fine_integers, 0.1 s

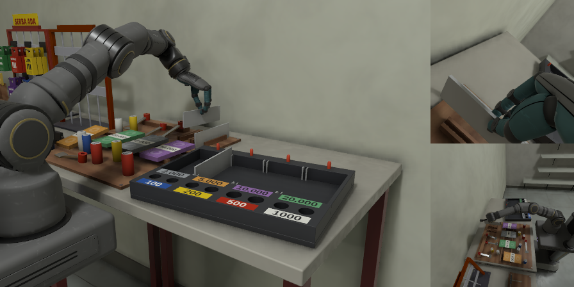R 626 62 92, 16 0 -99, 7 -100 1, 0, tips 12 34 104, 17 45 105, 1 43 105. Base. Camera -228 -644 324, 76 59 -29, 61 -79 -1
62554,6155,9225,31209,1035,2540,0,1227,3366,10393,1681,4459,10515,109,4325,10503,0,0,0

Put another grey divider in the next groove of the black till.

59620,1963,12118,31166,1260,2659,0,1646,6052,8914,1637,2639,9604,379,3310,9946,1,-14,-2
